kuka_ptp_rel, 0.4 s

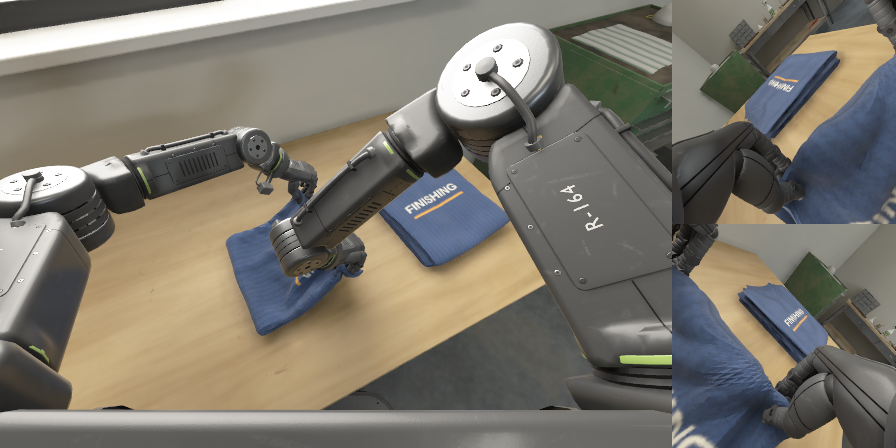R joints 104 -7 -131 107 80 -81 166, 406 -13 902, 0 0 -100, 61 -79 0, 7, tips 15 21 105, 18 41 105, 4 40 106, -10 37 101, -23 40 92. L joints 75 31 -93 74 102 -44 -36, 583 76 900, 0 0 -100, -35 94 0, 6, tips 15 -21 105, 18 -41 105, 3 -39 106, -11 -39 102, -23 -40 92. Torso joints 768. Base. Head 0 54. Camera 128 1 1428, 58 0 -82, 0 -100 0

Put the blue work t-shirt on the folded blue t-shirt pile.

R: PTP_REL {A1 7.68, A2 1.83, A3 3.18, A4 4.32, A5 4.15, A6 0.16, A7 -3.96}
R: GRIP(0.0)
L: PTP_REL {A1 5.38, A2 4.55, A3 -0.27, A4 7.58, A5 -1.89, A6 -1.85, A7 8.62}
L: GRIP(0.0)
